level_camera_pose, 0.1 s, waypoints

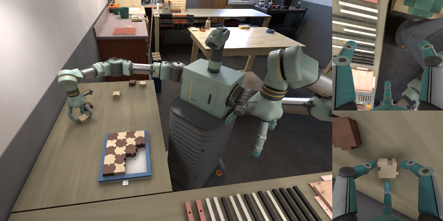R -457 663 725, 1 100 0, 39 0 -92, 62, tips 0 -39 147, 34 20 147, -34 20 147. L 293 412 387, 0 100 0, -75 0 66, 142, tips 0 82 147, 71 -41 147, -71 -41 147. Base. Camera 703, 2 64 76, 100 -3 0
R386666431501600500539500408062t500500500i500500500m500500500 L573603347500600500425500566142t500500500i500500500m500500500 B500500500

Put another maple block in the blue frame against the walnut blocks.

R386667431501600500540500408063m499500500
